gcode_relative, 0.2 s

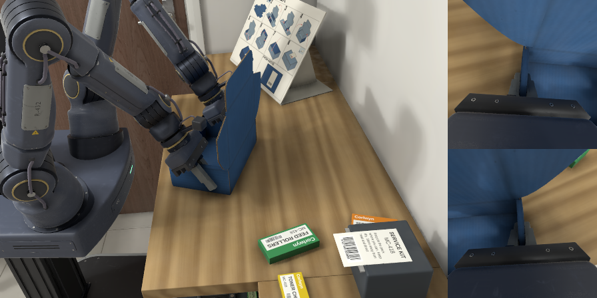R 432 -108 878, 53 -15 -83, -27 -96 0, 9. L 490 110 873, 51 -14 -85, -26 -97 0, 10. Base. Camera 563 -882 1507, -10 82 -56, 99 6 -8

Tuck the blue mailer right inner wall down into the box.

T1 G91 G1 X-0.2 Y-0.5 Z-3.7 A0.0 B0.0 C0.0 S8.4
T2 G91 G1 X-0.3 Y0.2 Z0.2 A0.0 B0.0 C0.0 S8.4
